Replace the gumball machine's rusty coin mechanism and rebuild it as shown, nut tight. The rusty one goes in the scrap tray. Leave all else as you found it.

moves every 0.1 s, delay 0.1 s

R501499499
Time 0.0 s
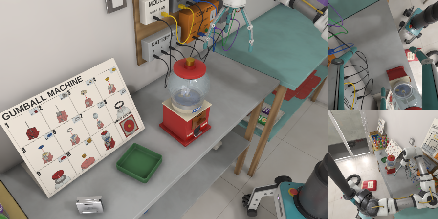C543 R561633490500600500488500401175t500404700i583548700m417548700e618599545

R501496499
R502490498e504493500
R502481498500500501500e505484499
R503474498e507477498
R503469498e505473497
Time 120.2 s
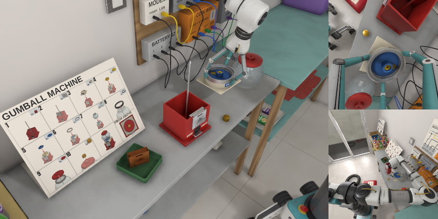C543 R557658476483597518434475571110t500451698i560534700m442533700e621584534

R484439479
R484440478i453478496
R483440478
R483440478
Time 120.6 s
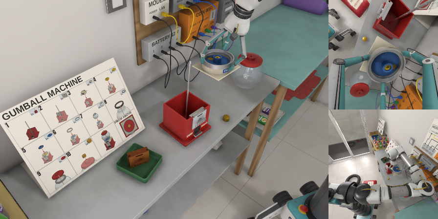C543 R551639470483597518434475571110t500451698i560534700m442533700e612583529

R483440478
R481443476
R476451470m546480495e474464472
R471460464e476455469
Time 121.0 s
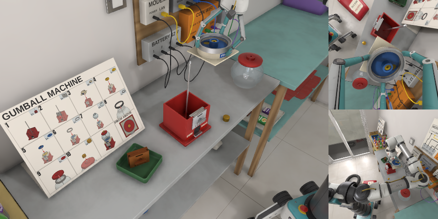C543 R544618462483597518434475571110t500451698i560534700m442533700e600579519

R465470458501500501500i453479496e477450464
R463479456e476460460
R466490461e480473464
R473496469e486481472
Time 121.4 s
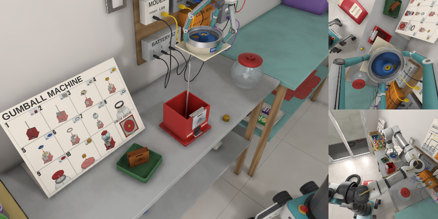C543 R532607447483597519434475571110t500452698i560535700m442533700e590562505

R483502480i454480496m546480495e492490483
R492507489e496498493
R498511496
R501511498
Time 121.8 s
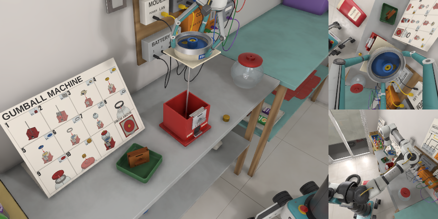C543 R524609439483597519434475571110t500452699i560535700m442533700e585558497

R502507499t500524497m546481495
hold
R502499499500500501500
hold
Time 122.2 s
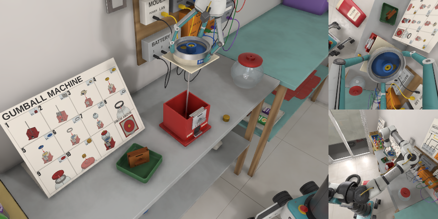C543 R524612439483597519434475570110t500452699i560535700m442533700e585559497

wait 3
R503497499
hold
R503497499
Rt500523498i453481496m546482495
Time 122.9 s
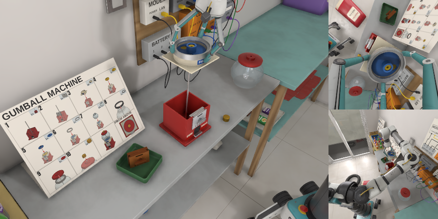C543 R524612439482597519434474571110t500452699i560535700m442534700e586559497

hold
hold
R502501499
R501505500
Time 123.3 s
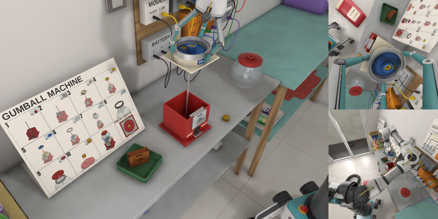C543 R524612439482597519434474571110t500452699i560535700m442534699e586559497

R501507500
R501507500
R502506499
R502505499
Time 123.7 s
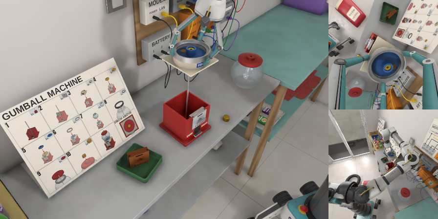C543 R524616439482597519434474571110t500452699i560535700m442534699e585560498

Rt500522497
hold
hold
R502499499
R502500499
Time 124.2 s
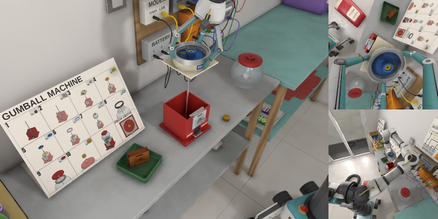C543 R524617439482597519434474571110t500452699i560535700m442534699e585561498

R502501499
R501502499
R501503499
R501504499t500521498i453481496m547483495
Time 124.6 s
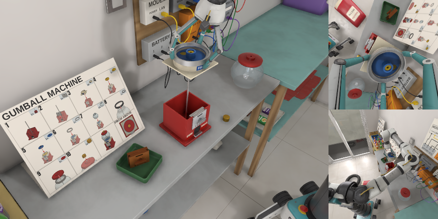C543 R524618439482597519434474571110t500453699i560536700m442534699e585561498

R501504500
R501504500
hold
hold
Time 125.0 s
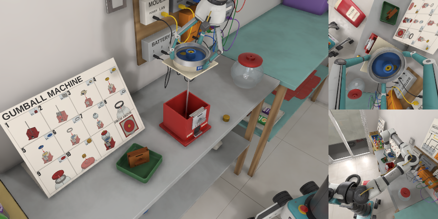C543 R524618439482597519434474570110t500453699i560537699m442535699e585561498

R501497501
R501492501
R501492501
hold
hold
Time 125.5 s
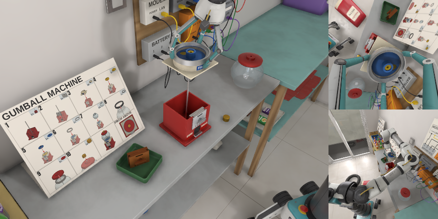C543 R524617439482597519434474570110t500452699i560535699m443534699e585561498

Rt500520497i452482495m547482494
R501499500
R501501500
R501502500
